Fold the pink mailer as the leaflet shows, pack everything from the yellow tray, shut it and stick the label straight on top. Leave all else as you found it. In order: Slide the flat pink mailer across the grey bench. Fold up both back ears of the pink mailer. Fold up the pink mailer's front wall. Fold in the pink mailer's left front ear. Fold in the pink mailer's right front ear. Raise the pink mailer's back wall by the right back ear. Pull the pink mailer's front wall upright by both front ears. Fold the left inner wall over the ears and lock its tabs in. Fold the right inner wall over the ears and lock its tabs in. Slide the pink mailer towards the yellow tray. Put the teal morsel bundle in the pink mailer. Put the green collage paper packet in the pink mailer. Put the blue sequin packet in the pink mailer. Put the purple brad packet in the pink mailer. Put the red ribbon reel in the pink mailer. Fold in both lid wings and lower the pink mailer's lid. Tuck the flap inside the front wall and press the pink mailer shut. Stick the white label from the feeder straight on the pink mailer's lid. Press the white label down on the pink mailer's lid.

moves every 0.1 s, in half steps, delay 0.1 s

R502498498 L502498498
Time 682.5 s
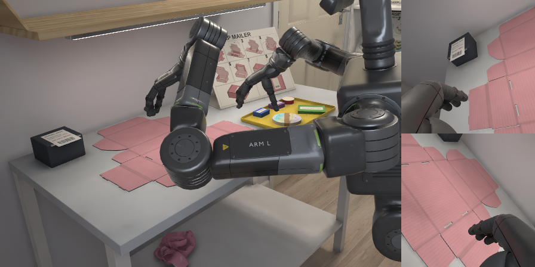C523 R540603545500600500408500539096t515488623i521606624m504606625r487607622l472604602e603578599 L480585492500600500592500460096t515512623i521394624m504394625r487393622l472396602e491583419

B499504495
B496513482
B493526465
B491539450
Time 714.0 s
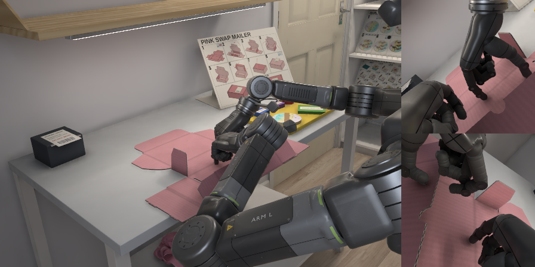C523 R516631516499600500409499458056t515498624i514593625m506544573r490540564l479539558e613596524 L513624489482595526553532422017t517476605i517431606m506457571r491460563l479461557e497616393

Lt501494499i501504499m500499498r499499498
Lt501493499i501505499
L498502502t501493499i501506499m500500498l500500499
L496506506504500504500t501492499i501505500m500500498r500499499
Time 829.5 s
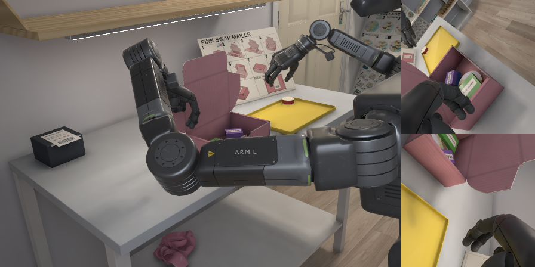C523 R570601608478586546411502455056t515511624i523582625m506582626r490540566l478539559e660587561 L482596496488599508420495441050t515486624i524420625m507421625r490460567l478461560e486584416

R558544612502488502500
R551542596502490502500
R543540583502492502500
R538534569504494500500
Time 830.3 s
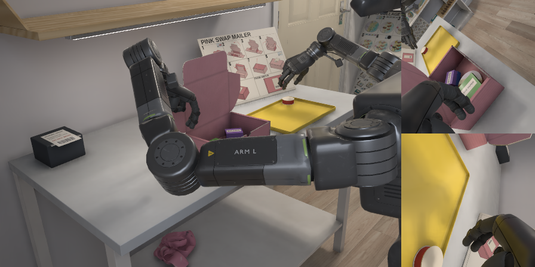C523 R584614638472585545416500446056t515511624i523582625m506582626r490540566l478539559e645584563 L482596496488599508420495441050t515486624i524420625m507421625r490460567l478461560e486584416

hold
hold
hold
R500496494
hold
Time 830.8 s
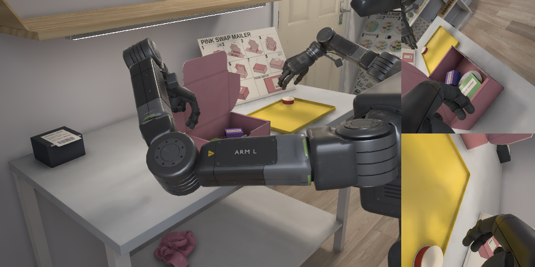C523 R584614638472585545416501446056t515511624i523582625m506582626r490540566l478539559e646584563 L482596496488599508420495441050t515486624i524420625m507421625r490460567l478461560e486584416

hold
R498496496500500502500
hold
hold
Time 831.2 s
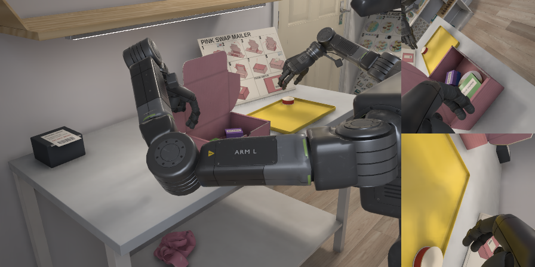C523 R584614638472585545416500446056t515511624i523582625m506582626r490540566l478539559e646585563 L482596496488599508420495441050t515486624i524420625m507421625r490460567l478461560e486584416

R500526498t500498500i500502500m500502500
R500554498
R500566496
R500550496
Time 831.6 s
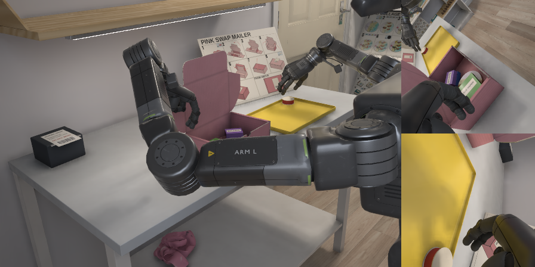C523 R583623638472585545416500446059t515510624i523584625m506584625r490540566l478539559e646589562 L482597496488599508420495441050t515486624i524420625m507421625r490460567l478461560e486584416

R502540496
R502534498
R502520498
hold
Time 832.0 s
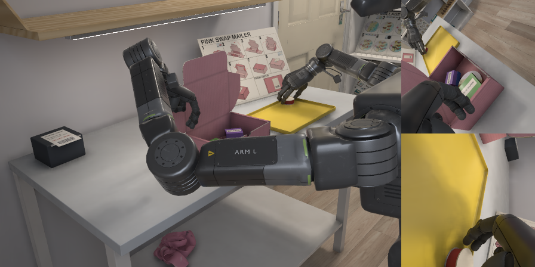C523 R584630638471585545416500446060t515510624i523584625m506584625r490540566l478539559e646592562 L482596496488599508420495441050t515486624i524420625m507421625r490460567l478461560e486584416

R500500496
Rt500503500i501497500m500497500
Rt500509500i501492500m500491500
Rt500512500i501488500m500488500
Rt500511500i500488500m500489500
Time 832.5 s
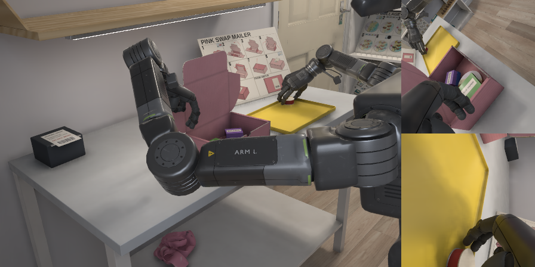C523 R583630638471585545416500446050t515515625i523581625m506579626r490540566l478539559e646592562 L482596496488599508420495441050t515486624i524420625m507421625r490460567l478461560e486584416

Rt500503499i500499500m500499499
R502500498t501509498i500501500m500496498r500501498l501501498
Rt501516497i500498499m500493497r500500497
Rl501500497
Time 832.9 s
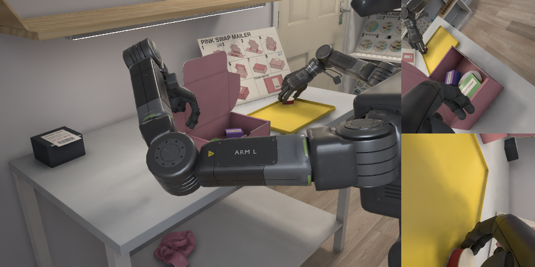C523 R584630638471585545416500446043t515519624i523575625m506576625r490541565l479539558e646592562 L482596496488599508420495441050t515486624i524420625m507421625r490460567l478461560e486584416

Rt500516497i500493499m499488497r500500497l500500498
Ri500492499r500500497l500500498
R502496498l500500498
R502486498t500516497r500500497l501501498
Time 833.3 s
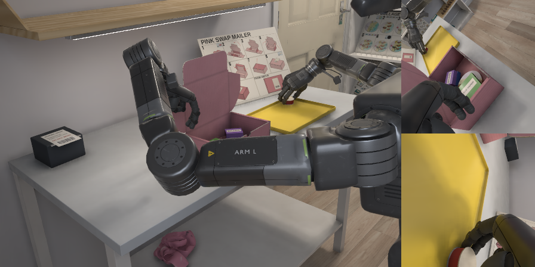C523 R583630638471585545416500446041t515520624i523575625m506576625r490540561l479540556e646592562 L482596496488599508420495441050t515486624i524420625m507421625r490460567l478461560e486584416

R500472498
R500454496m500490497r500501497l500501498
R500440496
R502432496e500464506
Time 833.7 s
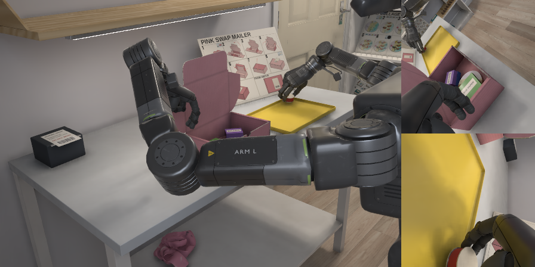C523 R584624638472585545416500446040t515520624i524574625m506575625r490541558l479541553e646589562 L482596496488599508420495441050t515486624i524420625m507421625r490460567l478461560e486584416

R500432496r499501499l500501498
R500454496
hold
Rr500501499
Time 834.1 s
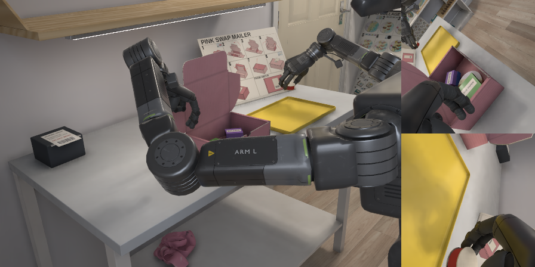C523 R584614638472585545416500446040t515520624i524574625m506575625r490542557l478542551e646584563 L482596496488599508420495441050t515486624i524420625m507421625r490460567l478461560e486584416

hold
hold
R487488464500498500500
R472478431
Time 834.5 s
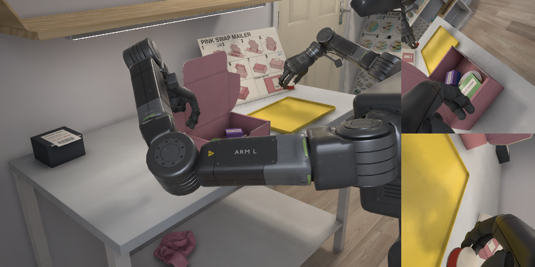C523 R583613636471585545416500446040t515520624i524574625m506575625r490542556l478542551e648585563 L482596496488599508420495441050t515486624i524420625m507421625r490460567l478461560e486584416

R461474405500496500500
R453472393500494500500
R442472382500494500500
R436474378500494500500e524504495
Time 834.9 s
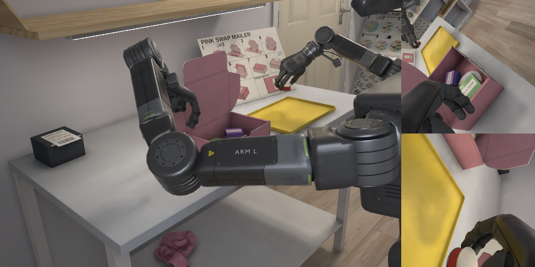C523 R574609616471585544417501444040t515520624i524574625m506575625r490542556l478542551e659590561 L482596496488599508420495441050t515486624i524420625m507421625r490460567l478461560e486584416

R432476378500494502500
R432480382498492502500
R426482382498492500500
R424486386500494500500
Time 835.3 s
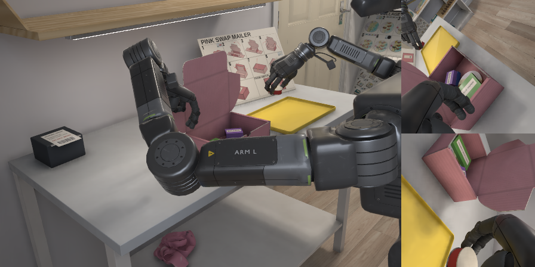C523 R560605592469585543420501440040t515520624i524574625m506575625r490542556l478542551e658591561 L482596496488599508420495441050t515486624i524420625m507421625r490460567l478461560e486584416

R420488386500494500500
R418492389500494500500e440502506
R417494393500494500500e430500504
R413498395500494502500e420502501
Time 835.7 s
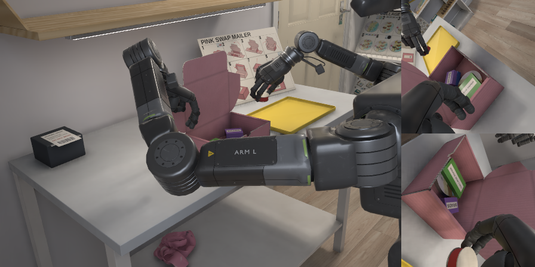C523 R544604570467585542422501437040t515520624i524574625m506575625r490542556l478542551e647591562 L482596496488599508420495441050t515486624i524420625m507421625r490460567l478461560e486584416

R409500397500494502500
R409504401500494500500
R405506401500494500500
R403510405500494502500
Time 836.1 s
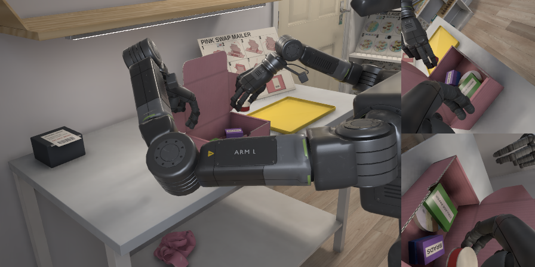C523 R525605549466585540425501434040t515520624i524574625m506575625r490542556l478542551e628592560 L482597496488599508420495441050t515486624i524420625m507421625r490460567l478461560e486584416

R409518413500494502500
R428538432500494502500
R453558455
R479572479
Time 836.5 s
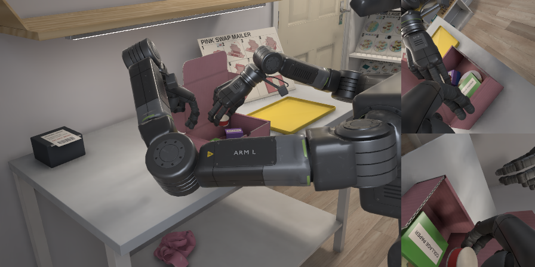C523 R509612535464585539427501431040t515520624i524574625m506575625r490542556l478542551e613596554 L482597495488599508420495441050t515486624i524420625m507421625r490460567l478461560e486584416

R496568496e506532494
R504556500
R504534502t501511498i499496499m500493498
R504516500t500503500i500499500m500498500
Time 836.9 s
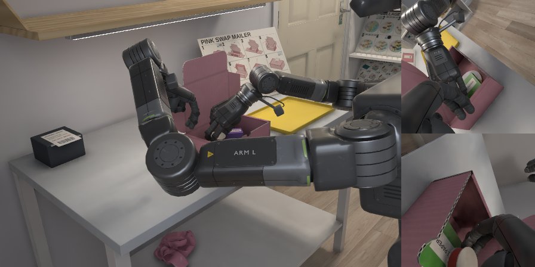C523 R508624534464585539427500431040t515520624i523574625m506575625r490542556l478542551e614601553 L482597495488599508420495441050t515486624i524420625m507421625r490460567l478461560e486584416

R502504500t500499500i500501500m500501500
Rt500499500i500502500m500502500
Rt500499500i500503501m500502500
Rt500498500i501504501m500502500
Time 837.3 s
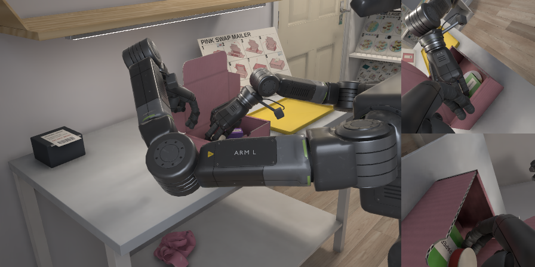C523 R508624534463584539427500431044t514517624i523575625m506577626r490542556l478542551e614602553 L482596495488599508420495441050t515486624i524420625m507421625r490460567l478461560e486584416

Rt501493500i501509501m500506500r500499502l500499501
Rt501491500i501513500m500507500r500497503l501497503
Rt501494500i501514500r500499506l500499504
Ri501511500r500499504l500499503
